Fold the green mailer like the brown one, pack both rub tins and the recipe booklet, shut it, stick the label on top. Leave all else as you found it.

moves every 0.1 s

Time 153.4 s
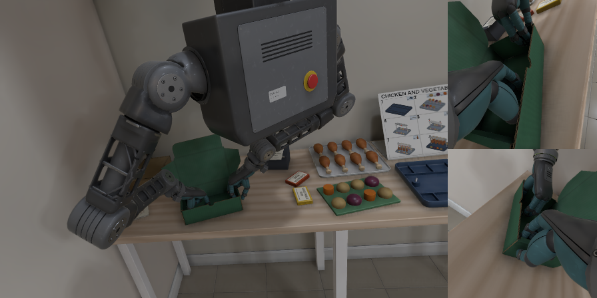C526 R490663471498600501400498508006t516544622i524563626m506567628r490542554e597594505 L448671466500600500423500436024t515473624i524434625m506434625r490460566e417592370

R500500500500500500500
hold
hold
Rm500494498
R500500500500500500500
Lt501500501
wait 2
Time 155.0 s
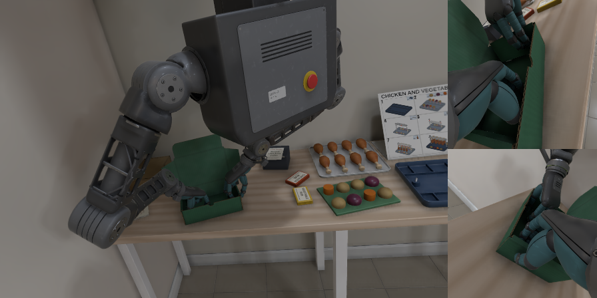C526 R487663475497600500402497481019t516536623i524568626m507571628r490543556e592589515 L448671467500600500423500436024t517474624i524435625m506434625r490460566e417592370

R498499515t500504498 L501513496
R498499515i499498499 Li500498501
R499499511t500505498 Lt495500500m501500501
R500500504
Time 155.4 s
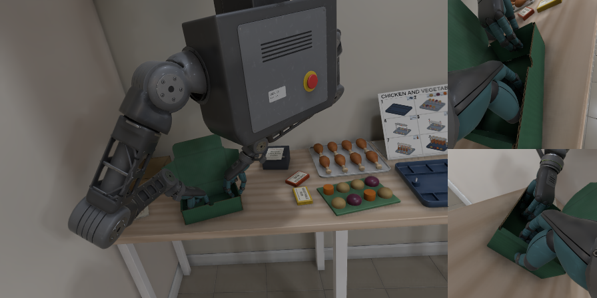C526 R487663480497600500402497481018t516536623i523568626m507570628r490543556e591586518 L448671467499600500423499436024t517473625i524435625m506434625r490460566e417592370

Rt499505499i500497500 Lt494500500i500498501
Rt499506499 Lt494499500m500499500
Li500497501
Rt499506498 Lt494499500
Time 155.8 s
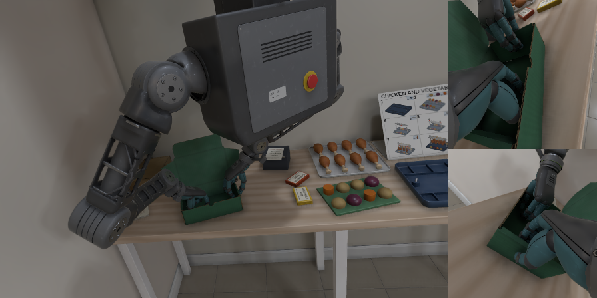C526 R487663480497600500402497481016t516537623i524568626m507570628r490543556e591586518 L448671467500600500424500436024t516473625i523435625m507434625r490460566e417592370

Rt499497501i500496499m499490498r500497510 Lt494499500
R501501500t500507498i499491498m499488496r500497509 Lt493499500i501496501
R501502500499499501500t502520492i498486496m499485493r500499504 Lt493498500
R502502500t504530486i498485495m499486493r500500497
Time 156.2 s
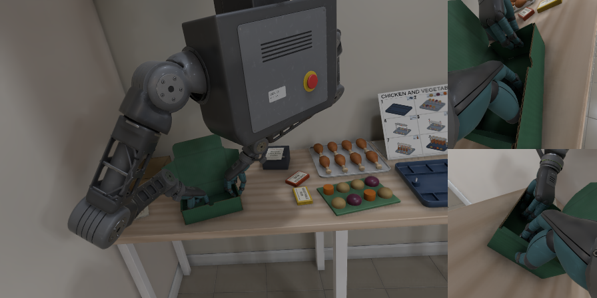C526 R487663480496600499402496481006t516539622i523560624m506560624r490540563e592586518 L448671467500600500424500435024t516473625i523435625m507434625r490460566e417592370

R502501500500500501500t503526488i499491497m500492496r500500497 Li501496501
Rt503523490i499491497m500492497r500500497
Rt502519492m500493497r500501497 Lt492499499
Rt502516493i499492497m499494497
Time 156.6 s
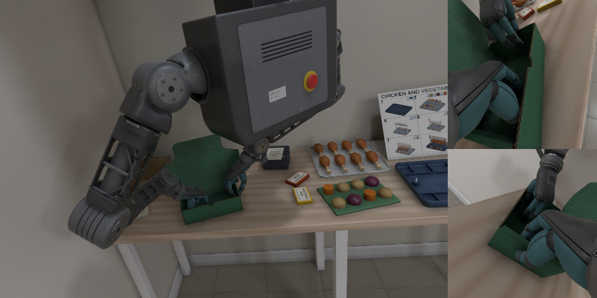C526 R487663480496600500402496481004t516541622i523560625m507560624r490541559e592586518 L448671467500600500424500435024t516473625i523435625m507434625r490460566e417592370

Rt501513494i499494498m499495498r500501497 Li501495501
Rt501510496i499496499m500497499 Lt491498499
R500501500499500503500t501508497i499497499m500498500r500501498 Li502495501
R501500500498500506500r500501499 Li502494502
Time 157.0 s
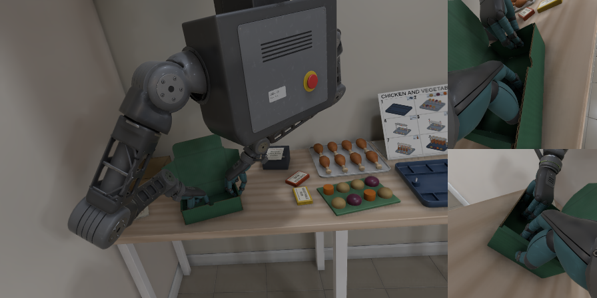C526 R487663480493600499402493481006t516540622i523561625m506561625r490542556e593586518 L448671467500600500424500435024t516473624i524434625m507434625r490460566e417592370

R502500500498500509500t501510496i500497499r500501499
R502499500498500511500t501511496i500495499m500497499
R503499500497500513500t501512496 Lt494498500m499500501
R503499500497500514500m500496498 Lt497499501
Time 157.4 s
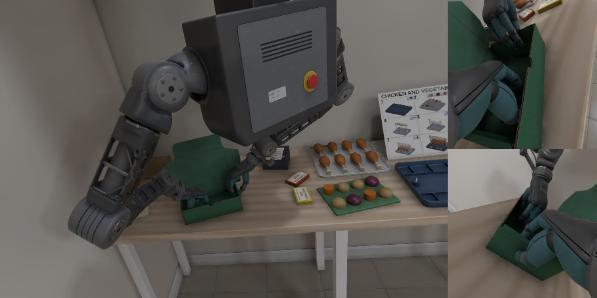C526 R487663480477597496404477482006t516540622i524561625m506561625r490543556e599586515 L448671467501600501424501436022t509471624i524435625m506434625r490460566e417592370

R503500500497500514500t501511496 Lt499500501
R503502499498500512500t500509497m500497499 Lt501500500i501493501
R502504499499500508500t500507497i499495498 Lt502501500
R501506499t500506498i499496498m500498499 Lt503502500i500493501m500499500
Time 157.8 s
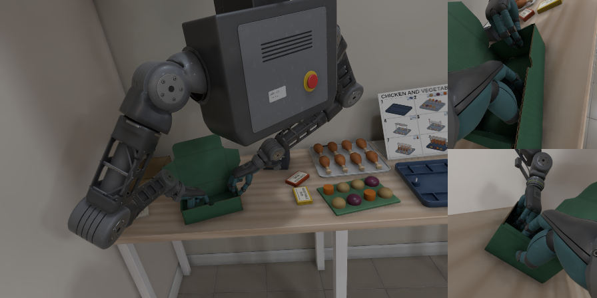C526 R488663480464593494409463482006t515541622i524561625m506561626r490543556e605587508 L448671467500600501423501436022t509471624i524434625m506434625r490460566e417592370

R501508499500500500500 Lt505502501
R500509499t501507498i499495499m500497499 Lt506502502m501499501
R500508499500500498500t502511496i499494498m500496498 Lt507502502i500493502
Rt502513495i499494498 Lt508502502
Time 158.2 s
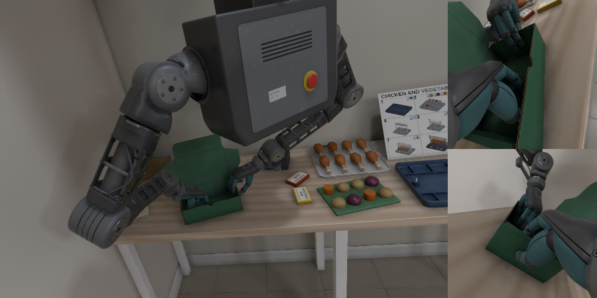C526 R488664480464593494409463482005t515540622i523560625m507560625r490543556e605588508 L448671467500600501423501436023t510471624i524433626m507434625r490460566e417592370

Rt502511496m499497499 Lt508503501
Lt508503501
Lt509503501m500499500
R499510499500500493500t501511496m500497499
R498514500501500488500 Lt510502501i499496501
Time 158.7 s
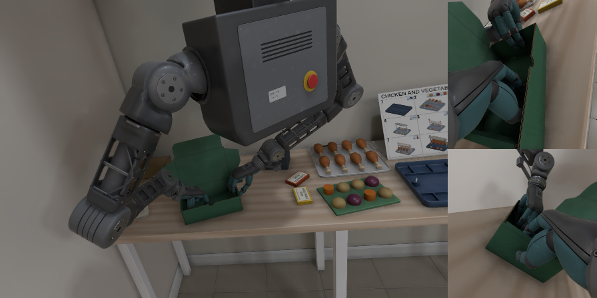C526 R488664480466594495408465482005t515541622i523560625m506561625r490543556e604588509 L448671468500600501423501436024t512472624i524432626m507433626r490460566e417592370

R498517500502500487500t501510497i499494498m500493497 Lt510502501i499497501
R498519500501500488500
R499519499500500491500 Lt511502500
R501519500 Li500498500
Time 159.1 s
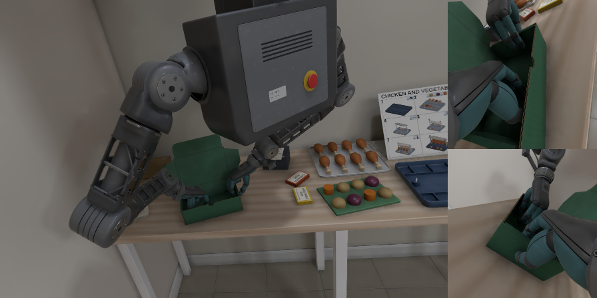C526 R487665480477597498405477480005t516539623i523559624m506559624r490542552e599587513 L448671468500600501423501436026t514474624i523432626m507433626r490460566e417592370

Rt501510497i500496499m500496498 Lt511501500
Lm500501499
R502517499t501513496i500495499m499495498r500501504 L501511493t506508501i500490501m499493500
R503511499498500493500t502523489i498490496m499490495 L500498498498495501500t504517501i500482500m499484500
